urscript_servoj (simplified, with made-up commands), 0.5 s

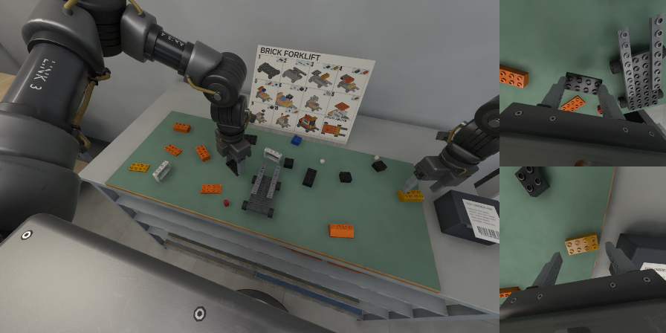R joints 104 34 -124 82 -66 15 -62, 590 -346 75, 0 0 -100, 34 -94 0, 78. L joints 110 25 -125 112 -59 7 -38, 487 203 84, 0 0 -100, -54 -84 0, 57. Torso joints 774. Base. Head 19 52. Camera 122 25 584, 59 20 -78, 33 -94 0
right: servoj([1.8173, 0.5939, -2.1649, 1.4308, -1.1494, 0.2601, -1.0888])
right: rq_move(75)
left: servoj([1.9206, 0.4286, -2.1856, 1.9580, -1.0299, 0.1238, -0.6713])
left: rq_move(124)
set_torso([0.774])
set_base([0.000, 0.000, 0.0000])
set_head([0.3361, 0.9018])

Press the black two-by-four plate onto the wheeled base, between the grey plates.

right: servoj([1.8192, 0.5944, -2.1646, 1.4321, -1.1506, 0.2607, -1.0884])
left: servoj([1.9586, 0.3284, -2.1790, 1.9667, -0.9998, 0.1647, -0.9489])
left: rq_move(147)
set_torso([0.773])
set_base([0.000, 0.000, 0.0003])
